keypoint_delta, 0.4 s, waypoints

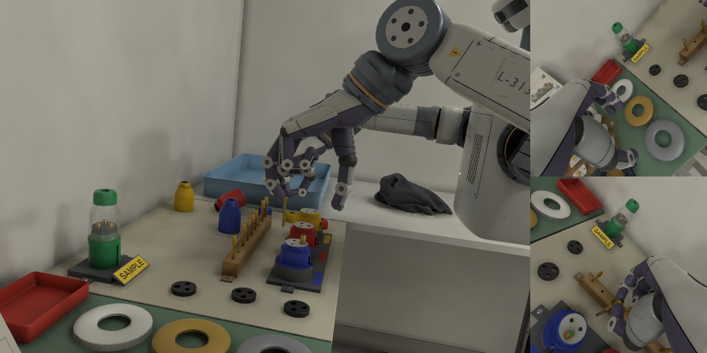R 60 230 862, -6 100 -1, -100 -6 -5, 0, tips 17 36 106, 19 55 108, 7 44 63, -10 41 57, -21 41 52. L 70 137 549, 0 100 0, 90 0 -44, 60, tips 15 -9 125, 24 -84 126, 6 -84 126, -10 -40 66, -22 -39 59. Camera 1171, 2 21 98, 100 -9 0

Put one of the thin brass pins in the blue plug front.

R523509492500499503500499503t500505498i501495498m500500500r501500500l501499500 L499500501497500501505500496t500500500i500500500m500500500r500500500l500500500
